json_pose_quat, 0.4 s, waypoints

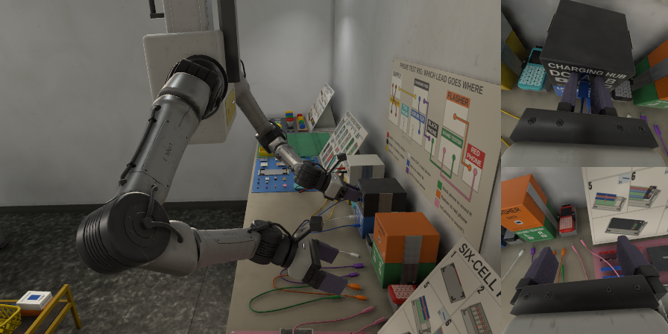R 333 -360 178, 90 0 -44, 0 -100 0, 94. L 472 80 140, 90 0 -43, -1 -100 0, 24. Base. Camera 218 -995 681, -8 93 -37, 100 6 -6
{"right": {"position": [0.333, -0.360, 0.178], "rotation": [0.001, -0.847, 0.001, -0.531], "gripper": 0.094}, "left": {"position": [0.472, 0.080, 0.140], "rotation": [0.000, -0.845, 0.004, -0.534], "gripper": 0.024}, "base": [0.000, 0.000, 0.000]}

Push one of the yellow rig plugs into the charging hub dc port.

{"right": {"position": [0.333, -0.361, 0.178]}, "left": {"position": [0.441, 0.107, 0.158], "rotation": [0.033, -0.846, -0.051, -0.529], "gripper": 0.050}}
